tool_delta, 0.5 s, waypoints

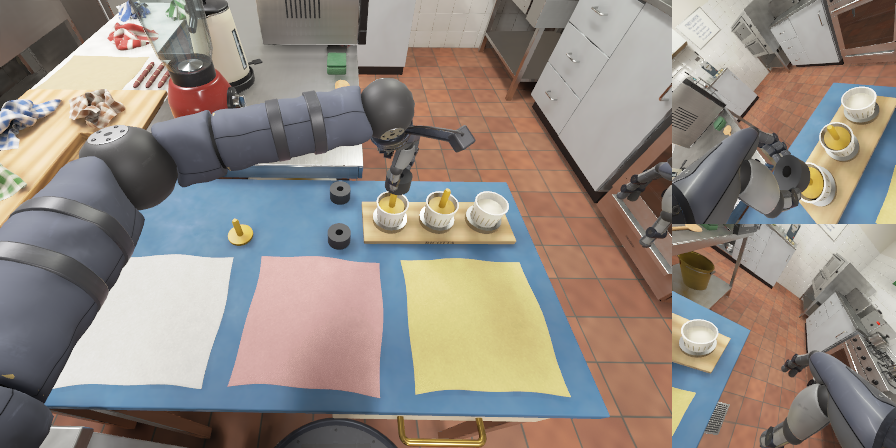R 500 405 335, 0 100 0, 26 0 96, 86, tips 15 -4 125, 24 97 126, 6 97 125, -10 40 66, -21 39 60. L 120 425 452, 0 100 0, -43 0 -90, 41, tips 16 -19 124, 24 -75 125, 6 -74 125, -10 -43 56, -22 -42 51. Base. Head 0 52. Camera 1437, 0 79 62, 100 0 0

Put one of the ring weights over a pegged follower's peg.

R500500499500500500499t500500500i500500500m500500500r500500499l500500500 L499500505500500500486t502477494i499512498m500510497r500501500l501501501 B500500500 E500499
